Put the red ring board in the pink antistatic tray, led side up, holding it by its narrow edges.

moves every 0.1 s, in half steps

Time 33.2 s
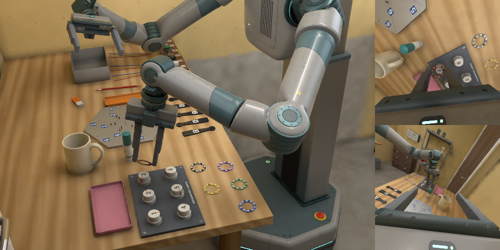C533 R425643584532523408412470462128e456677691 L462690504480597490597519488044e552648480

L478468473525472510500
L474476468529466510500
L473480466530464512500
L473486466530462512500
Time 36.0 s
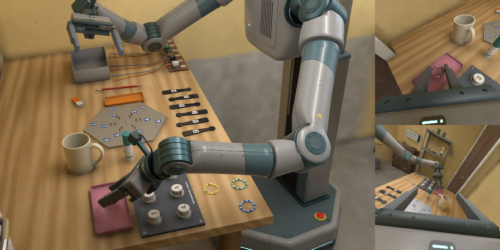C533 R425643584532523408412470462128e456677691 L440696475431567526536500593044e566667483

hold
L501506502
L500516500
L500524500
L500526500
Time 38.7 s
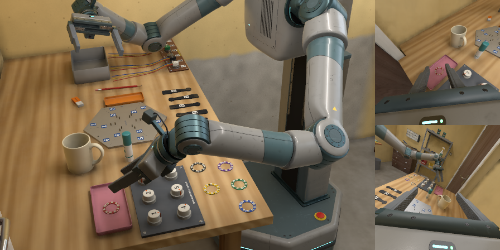C533 R425643584532523408412470462128e456677691 L451678470431567526535500594052e575658477

L518480496
hold
L504494503
hold
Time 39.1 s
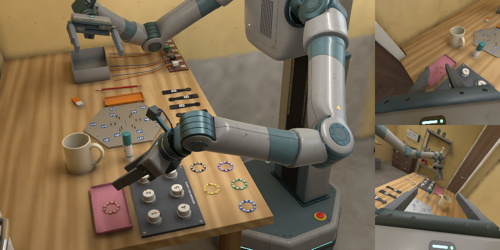C533 R425643583532523408412470462128e456677691 L453676469431568526536500593052e576657476

hold
hold
hold
hold
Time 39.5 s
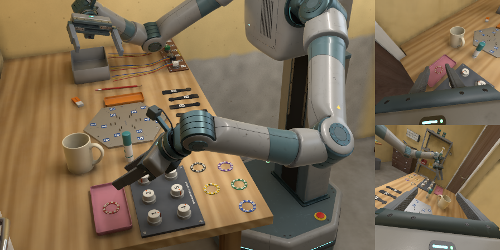C533 R425643583532523408412470462128e456677691 L453676469431567526536500593052e576657476

hold
hold
hold
hold
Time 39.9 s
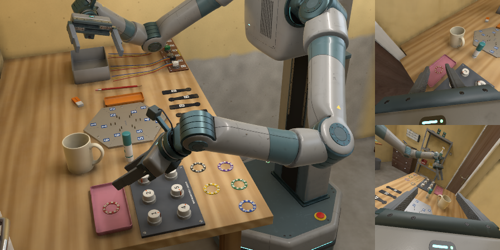C533 R425643583532523408412470462128e456677691 L453676469431567526536500593052e576657476

done
